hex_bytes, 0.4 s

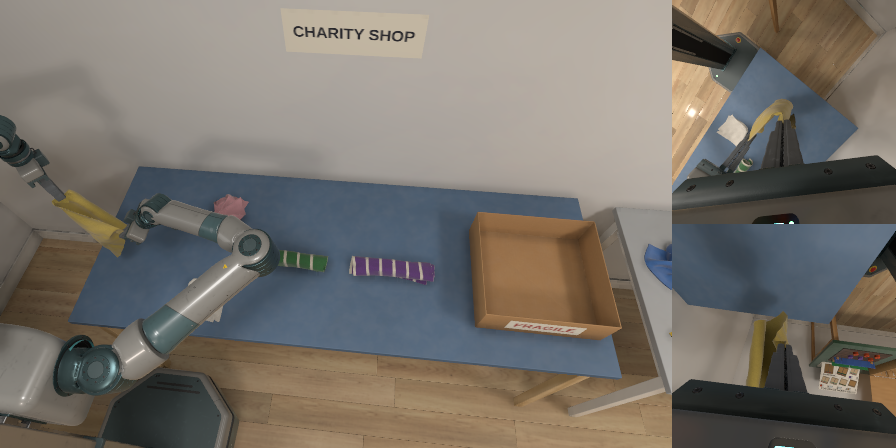R -697 1136 679, -71 70 10, -13 1 -99, 2. L -834 979 722, 1 100 1, -64 0 77, 2. Base. Camera 2245, -1 85 53, 100 2 0

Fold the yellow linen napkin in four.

7758715987D9A717E0FFF9187DF7E3805816818FA0800800800
